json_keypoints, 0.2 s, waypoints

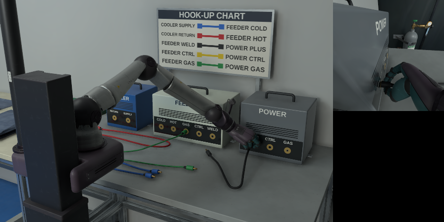R 690 -373 880, 57 -11 -81, -18 -98 0, 11, tips 12 35 123, 24 59 124, 11 62 125, -10 43 56, -22 42 51. Base. Camera -830 -843 1547, 82 48 -31, 50 -86 -2
{"arm": {"points": [621.6, -359.8, 977.7, 693.3, -357.8, 880.3, 687.6, -388.2, 880.5], "thumb": [11.8, 34.6, 123.2], "index": [23.6, 59.0, 124.3], "middle": [10.9, 62.0, 125.3], "ring": [-10.5, 42.5, 56.0], "little": [-21.9, 41.6, 50.7]}, "base": [0.0, 0.0, 0.000]}

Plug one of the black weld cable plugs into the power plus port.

{"arm": {"points": [631.6, -356.9, 978.1, 703.3, -359.4, 881.3, 699.9, -379.1, 881.4], "thumb": [25.8, 67.6, 107.3], "index": [20.7, 45.8, 118.8], "middle": [5.4, 41.2, 114.4], "ring": [-10.7, 42.7, 55.8], "little": [-21.5, 41.5, 50.7]}, "base": [0.1, 0.0, 0.000]}
